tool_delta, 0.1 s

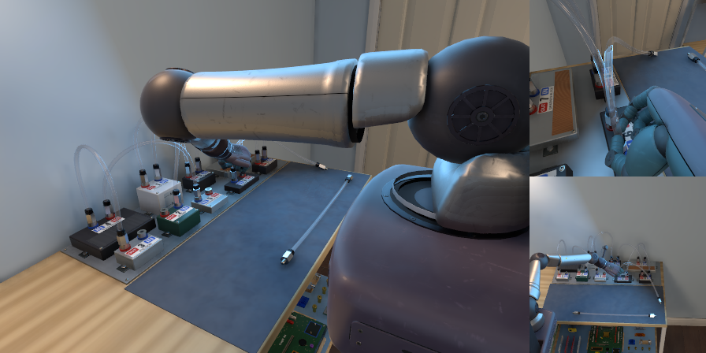R -112 382 938, -26 81 52, 90 0 45, 0, tips 19 36 104, 19 56 106, 7 45 63, -10 42 56, -22 42 51. Base. Camera 451, -1 40 91, 100 3 0

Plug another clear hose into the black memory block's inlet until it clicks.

R501499497500500500500t502523486i505477484m500500501r500501499l500500500 B500500500
